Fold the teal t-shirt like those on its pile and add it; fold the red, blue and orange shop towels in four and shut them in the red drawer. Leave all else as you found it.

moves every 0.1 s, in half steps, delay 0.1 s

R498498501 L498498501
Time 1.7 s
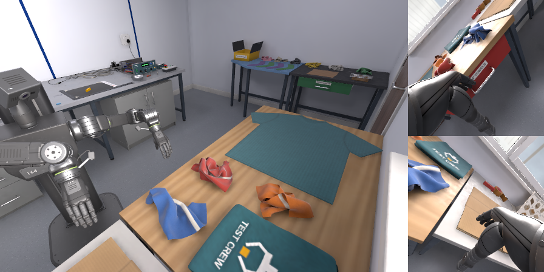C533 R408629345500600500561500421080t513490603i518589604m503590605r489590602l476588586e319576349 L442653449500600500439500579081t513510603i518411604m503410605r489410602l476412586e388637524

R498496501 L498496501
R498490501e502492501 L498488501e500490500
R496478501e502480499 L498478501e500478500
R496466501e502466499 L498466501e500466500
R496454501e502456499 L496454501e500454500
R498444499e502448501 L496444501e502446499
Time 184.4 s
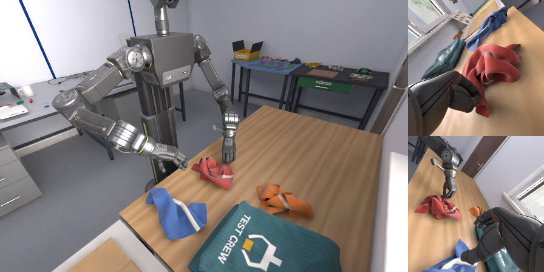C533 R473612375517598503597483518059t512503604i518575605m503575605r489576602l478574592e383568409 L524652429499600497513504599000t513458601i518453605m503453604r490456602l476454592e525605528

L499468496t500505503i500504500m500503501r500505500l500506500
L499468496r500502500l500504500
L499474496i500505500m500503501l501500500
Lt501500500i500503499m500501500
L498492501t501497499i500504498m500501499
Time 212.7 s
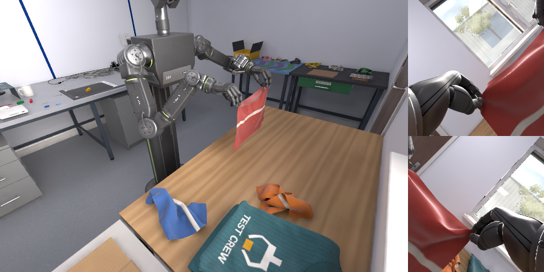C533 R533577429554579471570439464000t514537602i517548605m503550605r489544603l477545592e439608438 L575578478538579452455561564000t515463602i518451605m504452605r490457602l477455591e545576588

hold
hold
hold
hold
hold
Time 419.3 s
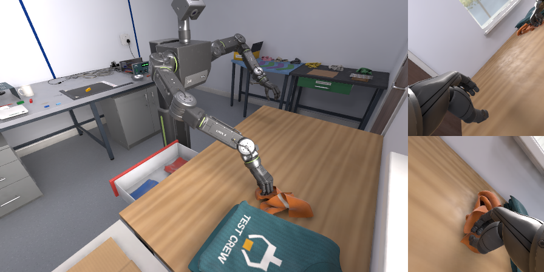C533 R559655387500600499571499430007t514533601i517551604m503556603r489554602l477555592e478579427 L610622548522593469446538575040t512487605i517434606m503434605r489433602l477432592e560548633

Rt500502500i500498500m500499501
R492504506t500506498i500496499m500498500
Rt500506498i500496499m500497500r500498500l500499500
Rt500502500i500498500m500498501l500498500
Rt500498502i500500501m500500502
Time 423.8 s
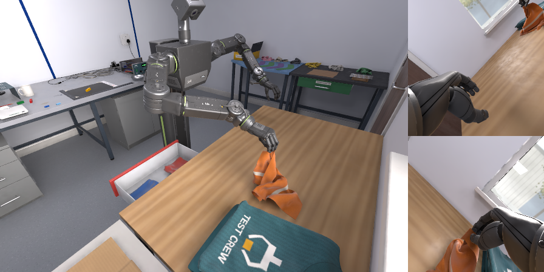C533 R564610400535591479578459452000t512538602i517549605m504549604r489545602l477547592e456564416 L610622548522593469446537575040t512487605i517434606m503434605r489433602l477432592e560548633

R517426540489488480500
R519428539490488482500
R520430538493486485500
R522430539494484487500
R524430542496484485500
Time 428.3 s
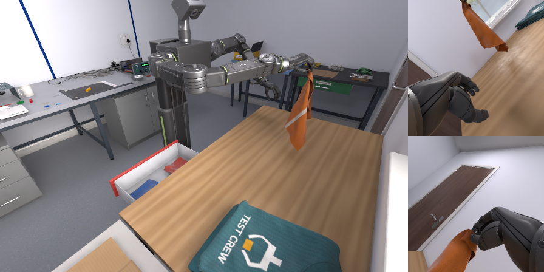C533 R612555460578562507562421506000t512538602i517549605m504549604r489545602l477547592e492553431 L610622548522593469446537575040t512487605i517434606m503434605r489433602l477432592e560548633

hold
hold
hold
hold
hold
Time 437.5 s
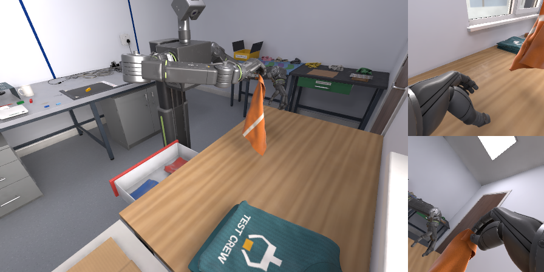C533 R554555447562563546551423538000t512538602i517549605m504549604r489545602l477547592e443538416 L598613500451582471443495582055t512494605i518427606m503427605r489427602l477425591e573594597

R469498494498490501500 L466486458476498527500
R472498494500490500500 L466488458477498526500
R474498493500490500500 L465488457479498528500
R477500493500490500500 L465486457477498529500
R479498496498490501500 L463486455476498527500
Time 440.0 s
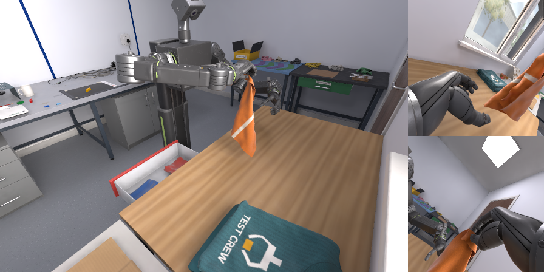C533 R544555445554564555545423546000t512538602i517549605m504549604r489545602l477547592e439538417 L580605476423535446442500582055t512494605i518427606m503427605r489427602l477425591e563609582

hold
hold
hold
hold
hold
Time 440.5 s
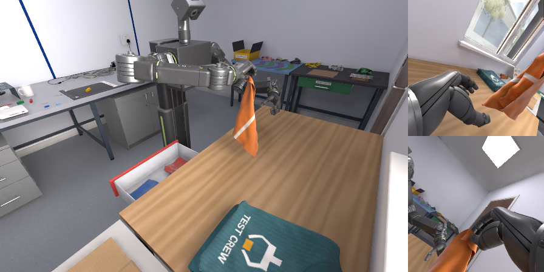C533 R544555445554564555545423546000t512538602i517549605m504549604r489545602l477547592e439538417 L580605476423535446442500582055t512494605i518427606m503427605r489427602l477425591e563609582

hold
hold
hold
hold
hold
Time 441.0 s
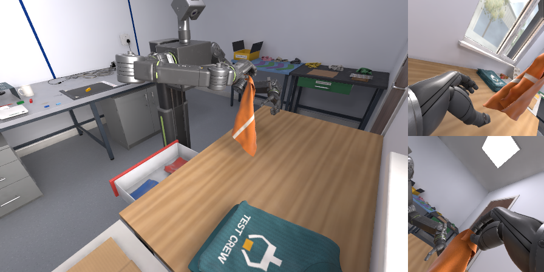C533 R544555445554564555545423546000t512538602i517549605m504549604r489545602l477547592e439538417 L580605476423535446442500582055t512494605i518427606m503427605r489427602l477425591e563609582

hold
hold
hold
hold
hold
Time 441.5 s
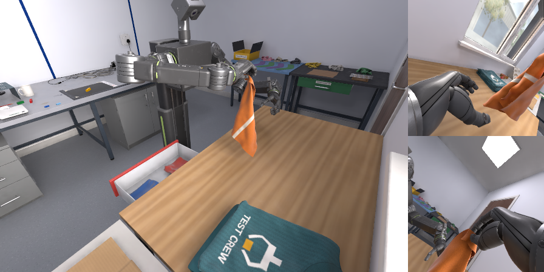C533 R544555445554564555545423546000t512538602i517549605m504549604r489545602l477547592e439538417 L580605476423535446442500582055t512494605i518427606m503427605r489427602l477425591e563609582

hold
hold
hold
L487502493497504503500t500499500i500501500m500501500r500501500l500501500
L476506483497508505500t501496500r500502500l500503500
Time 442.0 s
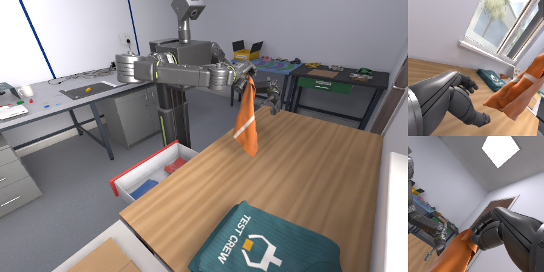C533 R544555445554564555545423546000t512538602i517549605m504549604r489545602l477547592e439538417 L579605476423534446443500582054t512494605i518427606m503427605r489427602l477425592e563609582

L465510477495510507500t501489500i500505500m500503500l500502500
L464510475495510509500t500498500i500503500m500503500r500503500l500502500
L463508473495512509500t500496500i500503500m500503500
L464508475495512509500t500502500m500502500r500502500l500502500
L464508475495512507500
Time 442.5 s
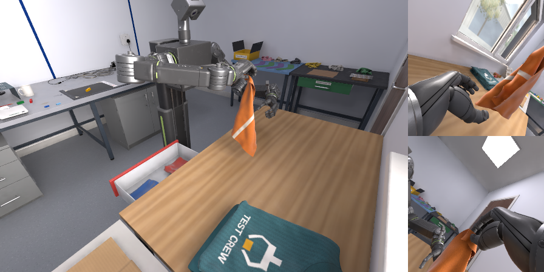C533 R544555445554564555545423546000t512538602i517549605m504549604r489545602l477547592e439538417 L573607471418528451449499586044t513488605i517431606m503431605r489430602l477428592e561612577

L464510475495512507500t500500499i500502500m500502500r500502500l500502500
L464510475495512507500t500495500i500503500l500502500
L467508475495510507500t500499500i500501500
L476506483497506505500m500501500
hold
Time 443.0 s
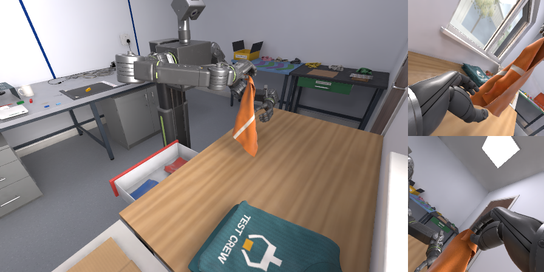C533 R544555445554564555545423546000t512538602i517549605m504549604r489545602l477547592e439538417 L565609465412522458457500590041t513487605i517434606m503433605r489432602l477431592e558614569

hold
Lt500501500
hold
hold
hold
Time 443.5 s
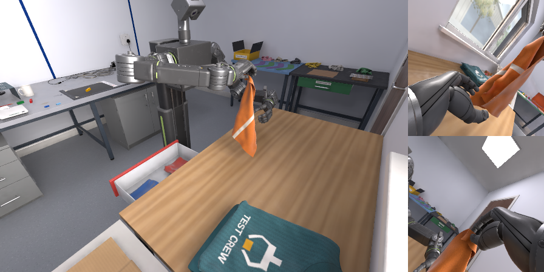C533 R544555445554564555545423546000t512538602i517549605m504549604r489545602l477547592e439538417 L564609465412521458457500590042t513488605i517433606m503433605r489432602l477431592e558614569

hold
L500498503
L501498504
hold
hold
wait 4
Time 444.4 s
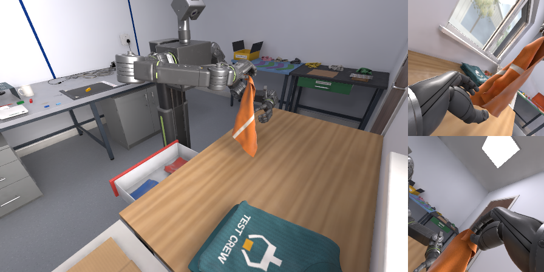C533 R544555445554564555545423546000t512538602i517549605m504549604r489545602l477547592e439538417 L565609465412521458457500590042t513488605i517433606m503433605r489432602l477431592e558614569

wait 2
L482502494r500501500
L466506487i500501500
L456510481
L456510481t500499500m500501500l500501500
L460508483
L466506487i500501500r500501500
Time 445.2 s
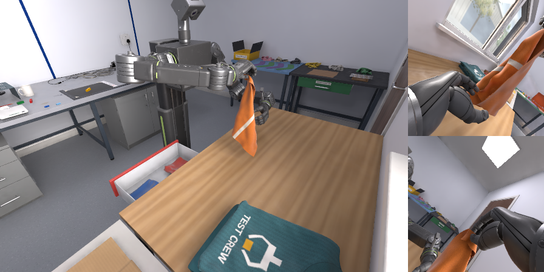C533 R544555445554564555545423546000t512538602i517549605m504549604r489545602l477547592e439538417 L559611462412521458457500590042t513488605i517434606m503434605r489433602l477432592e556616568

L474506490
L482504494
hold
hold
L497498503i500499500
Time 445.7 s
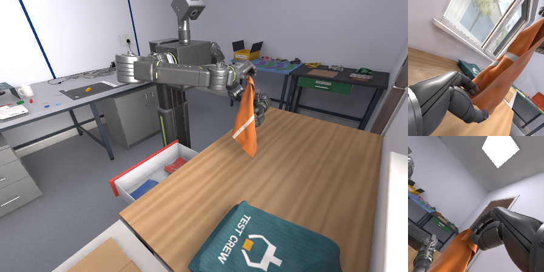C533 R544555445554564555545423546000t512538602i517549605m504549604r489545602l477547592e439538417 L554612459412521458457500590040t513487605i517435606m503434605r489434602l477432592e554617567

Lt500497500i500503500m500503500r500503500l500503500
Li500502500m500501500
Lt500491499i500506499m500503499
Lt500499500i500502500m500501500
Lt500494499i500504499m500503499r500504500l500504500
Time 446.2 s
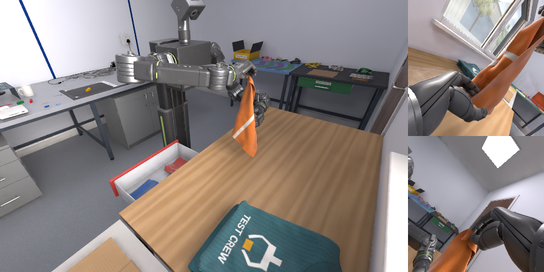C533 R544555445554564555545423546000t512538602i517549605m504549604r489545602l477547592e439538417 L553612459412521458457500590031t513481604i517439605m503437605r489437602l477435592e553617567

Lt500500501i500501500m500501500r500502500l500502500
Lt500499500r500503500l500503500
Lt500493499i500504500m500502500
Lt500497500i500504500m500504500r500504500l500504500
Lt500498500r500504500l500504500
Lm500504500
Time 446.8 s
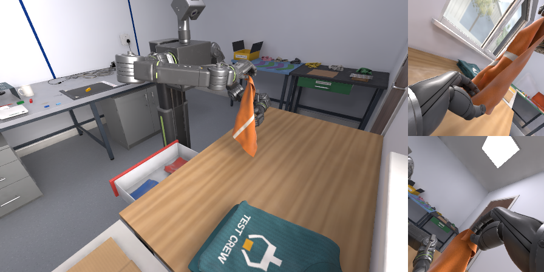C533 R544555445554564555545423546000t512538602i517549605m504549604r489545602l477547592e439538417 L553612459412521458457500590022t513476604i517444605m503441605r489442602l477440592e553617567

Lt500498500i500501500m500499500
Lt501492498i500504499m500501500
Lt500499500i501500500m500500501
Lt500496499i500502500m500502500r500503500l499504500
Lt499502501i500500501r500502500l499502500
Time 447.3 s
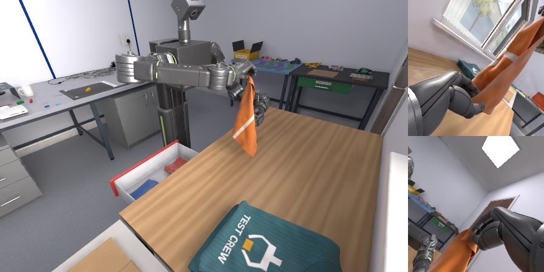C533 R544555445554564555545423546000t512538602i517549605m504549604r489545602l477547592e439538417 L553612459412521458457500590015t513472603i518447605m503442605r489444602l477442592e553617567

Lt499502501i500499501r500503500l500503500
Lt500496499i500502499m500502499
Lt500500501i500502500m500501501r500501500
Lt500499500m500499501
Lt501494498i500504499m500501500
Lt500501500i500501500
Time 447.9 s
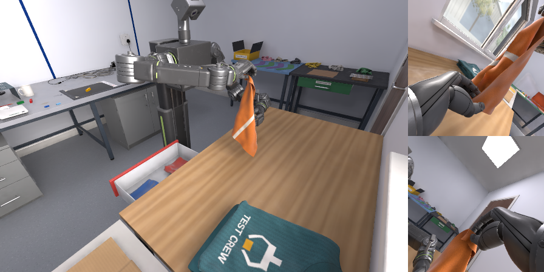C533 R544555445554564555545423546000t512538602i517549605m504549604r489545602l477547592e439538417 L553612459412521458457500590014t513472604i518448605m503444606r489448602l477446592e553617567

Lt500500501i500501500m500503500r500502500l500502500
Lm500504500
Lt500501500i500499500m500502500
Lt500495498i500503499
Lt500498500i500502500m500502500r500502500l500502500
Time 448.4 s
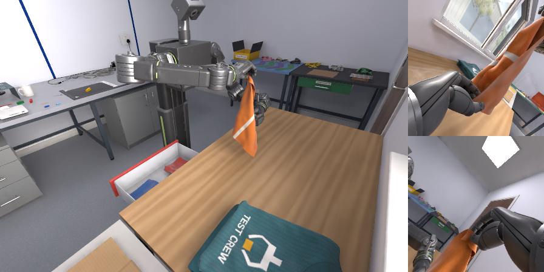C533 R544555445554564555545423546000t512538602i517549605m504549604r489545602l477547592e439538417 L553612459412521458457500590010t513471605i518449605m504448605r489449602l477448592e553617567

Lt500499500i500500501m500501500r500504500l500504500
Lt500495498i500502499m500502499
Lt500501500i500501500m500501500r500501500l500501500
Lt500496499i500503499m500501500r500499500l500499500
Lt501491497i500505498m500503499r500502500l500502500
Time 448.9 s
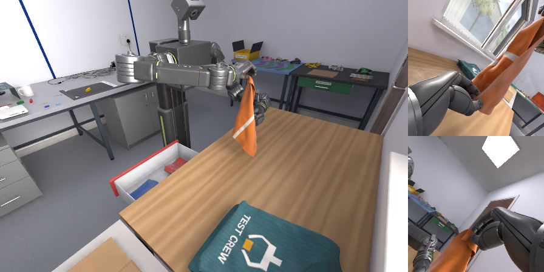C533 R544555445554564555545423546000t512538602i517549605m504549604r489545602l477547592e439538417 L553612459412521458457500590004t513467603i518452605m504450605r489453602l477451592e553617567

Lt500502501i500500501m500501500r500499500l500499500
Lt500501500i500500501r500503500l500503500
Lt501494498i499504499m500501500
Lt502486495i499508497m500504499r500503500l500503500
Lt502486495i500508497r500502500
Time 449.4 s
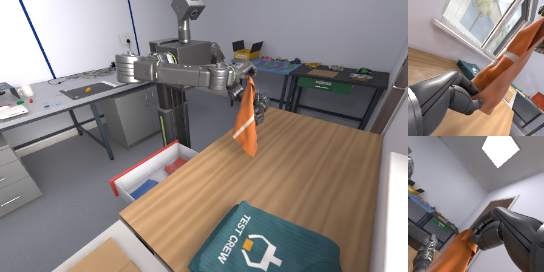C533 R544555445554564555545423546000t512538602i517549605m504549604r489545602l477547592e439538417 L553612459412521458457500590000t513465603i517453605m504452605r489455602l477454592e553617567

Lm500503499l500501500
Li500509496m500502499r500502500l500502500
Lt501487494i499510496
Lm500502499
hold
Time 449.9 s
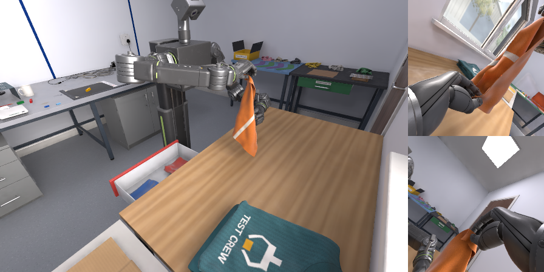C533 R544555445554564555545423546000t512538602i517549605m504549604r489545602l477547592e439538417 L553612459412521458457500590000t513463603i518453605m503454604r489458602l477456592e553617567

hold
hold
hold
hold
hold
hold
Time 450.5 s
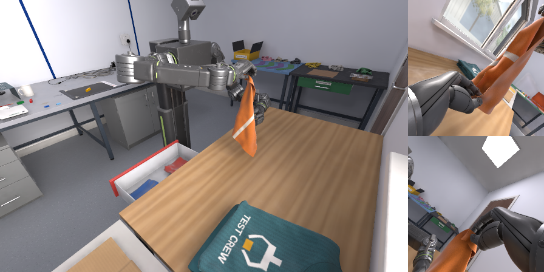C533 R544555445554564555545423546000t512538602i517549605m504549604r489545602l477547592e439538417 L553612459412521458457500590000t513463603i518452605m503454604r489458602l477456592e553617567

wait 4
R500498503498502501500 L506494508502498496500
R498498501500506503500 L511490514502496490500
R498498501500508503500 L516486520503494485500
R498498501498510504500 L520482525503492482500
R499498498497510503500 L523478528504490479500
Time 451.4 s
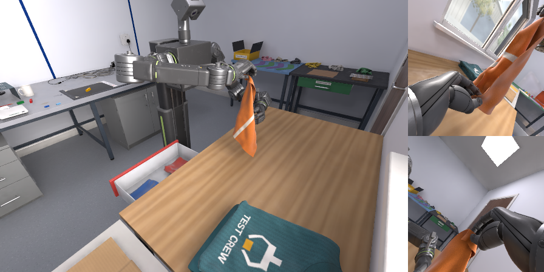C533 R544555444555565553547424544000t512538602i517549605m504549604r489545602l477547592e437538417 L555611461414527456454501589000t513463603i518452605m503454604r489458602l477456592e556616570

R500498497498512504500 L524474529504490476500
R499498498498514504500 L527472530504488473500e531474534
R499498498497514505500 L528468531506488472500
R497496497497516505500 L529464533506488469500
R497498497497516505500 L529460533506486469500
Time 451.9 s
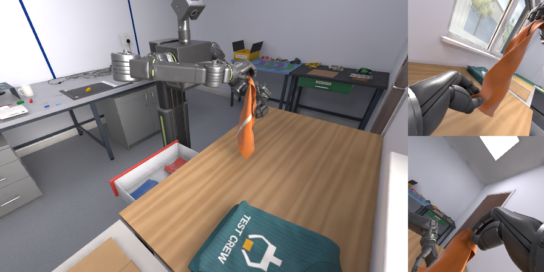C533 R544555443557568546554426541000t512538602i517549605m504549604r489545602l477547592e434536417 L562606467425544450448507585000t513463603i518452605m503454604r489458602l477456592e562611578

R499498496497516505500 L529456533506486467500
R499498496497516505500 L528454531508484465500
R499498496497518505500 L528452531507484464500
R499500496497518505500 L528452531507484464500
R500508497497520505500 L527456530508484462500
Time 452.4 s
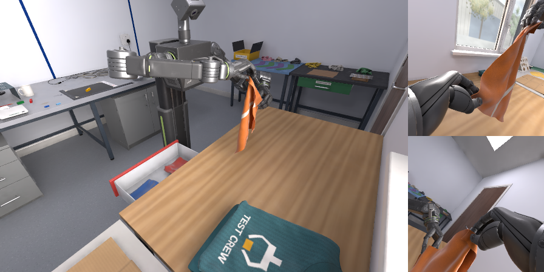C533 R544555442559571538562430535000t512538602i517549605m504550604r489545602l477547592e431534418 L569597473445563446442517579000t513463602i518452605m503454604r489458602l477456592e568605584

R500518497496518508500m500497499 L526462528508484462500
R499526496496520508500 L524468527507484461500
R499532496496518508500 L523474525507482461500
R499534496497518505500i500491497 L520476522507482461500
R497538497497518505500 L519478520508482462500
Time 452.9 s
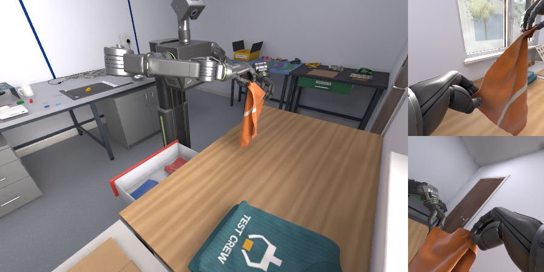C533 R544559440560575529569433528000t512538602i517549605m503549605r489545602l477547592e429533419 L575591478469577445439529574000t513462602i518452605m503454604r489458602l477456592e570601587

R499538496497518505500 L518478516507484464500
R499540496495518507500l500499500 L514480514508484465500
R499540496495518507500r500499500 L513480513508484465500
R497540497497518505500 L512482511506486467500
R499538498497516505500 L509484508506486467500
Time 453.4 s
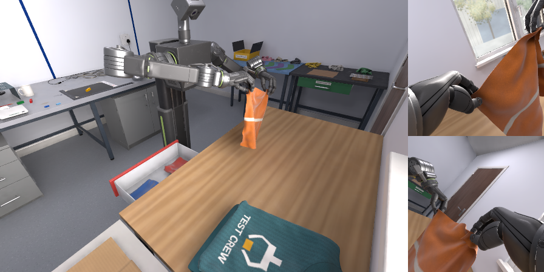C533 R545568438560578519575437521000t513537602i517549605m503549605r489545602l477546592e429534419 L579587482498585447439541568000t513462602i518452605m503454604r489458602l477456592e572599586

R499538498498516507500 L508484506506486469500t502489495
R500538497498514507500 L504486505507486471500
R500536497497514505500 L504486505506488472500
R499532496498512504500 L503488503505490475500
R499530498498510504500 L501488502505490478500
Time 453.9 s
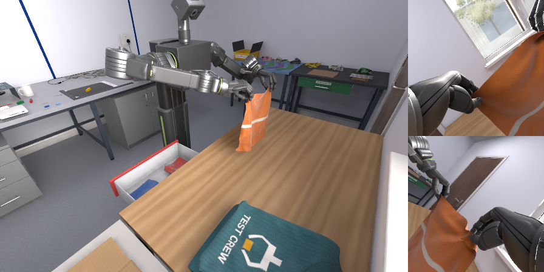C533 R545577437558581510580441512000t513537602i517549605m503549605r489544602l477546592e430535418 L582584483524585453444552564000t513462602i518452605m503454604r489458602l477456592e573598582

R497526500498510504500 L500490500503490482500
R498522501497508503500 L500492500503492485500
R498514501498506501500 L500494500501496489500
hold
hold
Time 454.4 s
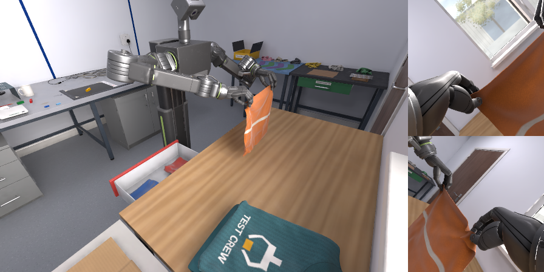C533 R545582436557582506582443508000t513537602i517549605m503549605r489544602l477546592e431537418 L583582483536582456447557563000t513462602i518452605m503454604r489458602l477456592e573598580

R498498501
hold
hold
hold
hold
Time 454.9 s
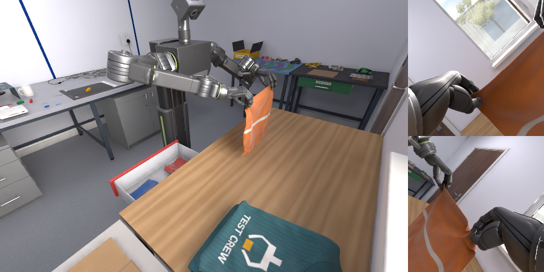C533 R545582436557582505582443508000t513537602i517549605m503549605r489544602l477546592e431537418 L583582483537582456447557563000t513462602i518452605m503454604r489458602l477456592e573598580

hold
hold
hold
hold
hold
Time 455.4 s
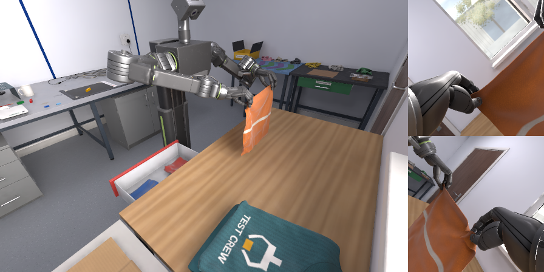C533 R545582436557582505582443508000t513537602i517549605m503549605r489544602l477546592e431537418 L583582483537582456447557563000t513462602i518452605m503454604r489458602l477456592e573598580

hold
hold
hold
hold
hold
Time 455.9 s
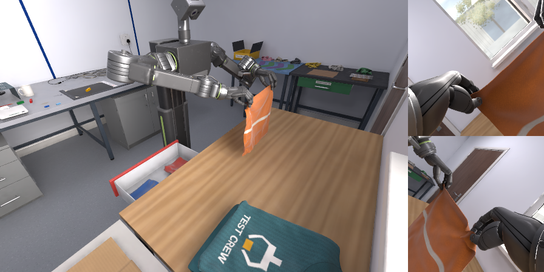C533 R545582436557582505582443508000t513537602i517549605m503549605r489544602l477546592e431537418 L583582483537582456447557563000t513462602i518452605m503454604r489458602l477456592e573598580

hold
hold
hold
hold
hold
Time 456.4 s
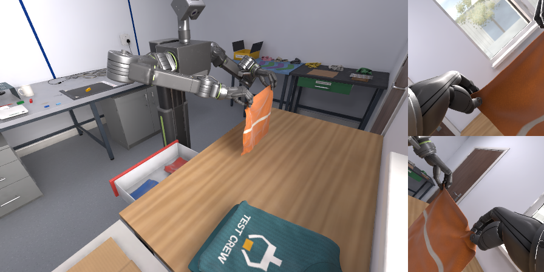C533 R545582436557582505582443508000t513537602i517549605m503549605r489544602l477546592e431537418 L583582483537582456447557563000t513462602i518452605m503454604r489458602l477456592e573598580

hold
R494506508500502500500 L494508508
R489514512500506500500 L486516511
R487520513500508500500 L486522511
R490524510500508500500 L489524509
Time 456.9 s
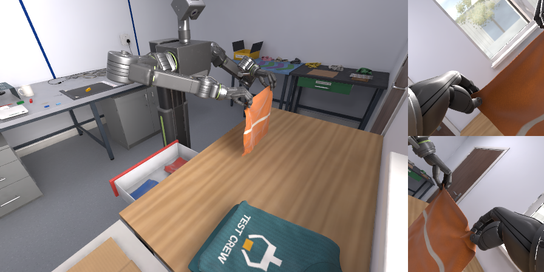C533 R544584437557582505582443506000t513537602i517549605m503549605r489544602l477546592e431538418 L582583483537582456447557563000t513462602i518452605m503454604r489458602l477456592e573599581

R498526504 L500526503
R506526495500502503500 L507528496
R517528486 L518528488
R523528481498500504500 L523528481
R531528478 L528528477
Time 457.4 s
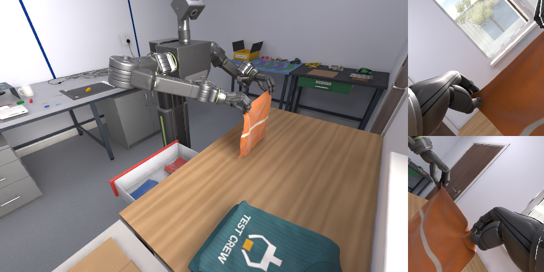C533 R545590436556583503583444504000t513537602i517549605m503549605r489544602l477546592e433542416 L583590483537582456447557563000t513462602i518452605m503454604r489458602l477456592e570602583

R531526475501502504500 L531528475
R533526473501502504500 L533528473
R533524473 L534526475
R537526473498500504500 L535524474e503498485
R537526470498500504500 L538524471e505498481
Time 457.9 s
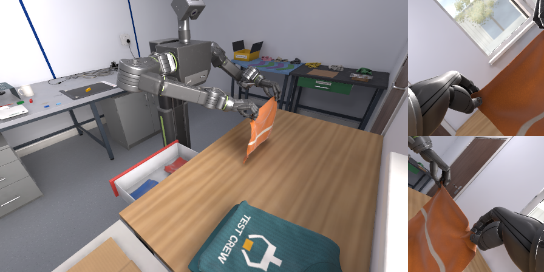C533 R551595431554584503584446503000t513537602i517549605m503549605r489544602l477546592e439544416 L589595477537582456447557563000t513462602i518452605m503454604r489458602l477456592e570603581

R540524467498500504500 L539524468e504498476
R540524467498500504500 L540526467
R540524470498500504500 L539526468
R537526470 L537528470
R536530471500502503500 L536528471
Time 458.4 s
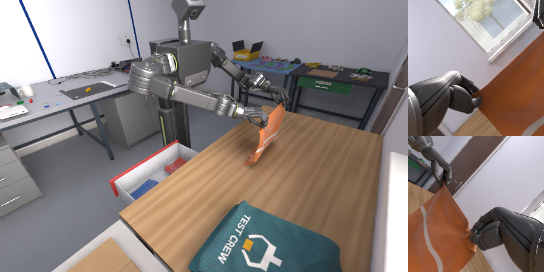C533 R561602423551586502586449504000t513537602i517549605m503549605r489544602l477546592e451548415 L599602470537582456447557563000t513462602i518452605m503454604r489458602l477456592e570603575

R536530471500502503500 L536530471
R536532471500500503500 L537532473
R536532471500500503500 L534534472
R534534472500500503500 L534536475
R534534475 L531536475
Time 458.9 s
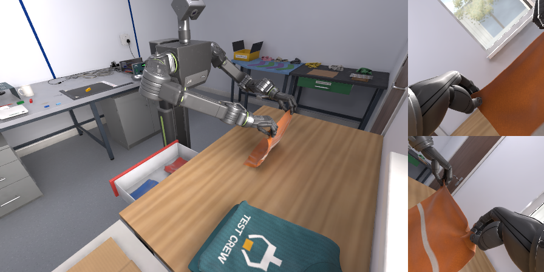C533 R569609416548587503587451504000t513537602i517549605m503549605r489544602l477546592e460553416 L607609463537582456447557563000t513462602i518452605m503454604r489458602l477456592e569604570

R529536476500502503500 L531536478
R528536477 L528534477
R526536479 L526534479
R525536480497500503500 L525534480
R525534480 L525536480
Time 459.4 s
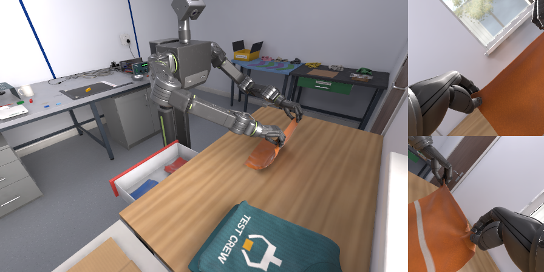C533 R575616412547588503588453503000t513537602i517549605m503549605r489544602l477546592e466559418 L613616458537582456447557563000t513462602i518452605m503454604r489458602l477456592e568604565

R525534483498500504500 L523536481
R523534484 L522536482
R519534485500502503500 L520534486
R514534489 L515532490e497498477
R509532492500502503500 L511532494e495500481
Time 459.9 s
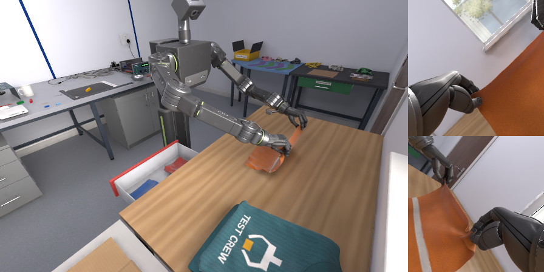C533 R580624407545589503589455504000t513537602i517549605m503549605r489544602l477546592e474565422 L618624454537582456447557563000t513462602i518452605m503454604r489458602l477456592e567605560

R506530498500500503500 L503532497e493504485
R500530500498500504500 L500530500
R500528503 L498528501
R498528501498500504500 L498528501
R498528501 L498528501
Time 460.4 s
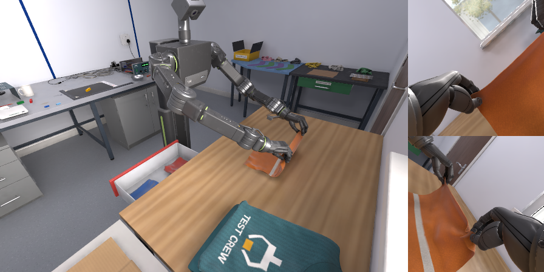C533 R581631406543590502590457504000t513537602i517549605m503549605r489544602l477546592e478570424 L620631453537582456447557563000t513462602i518452605m503454604r489458602l477456592e565606557

R498524501500502503500 L497526503
R498516504500502503500 L498516504
hold
L498500501
hold
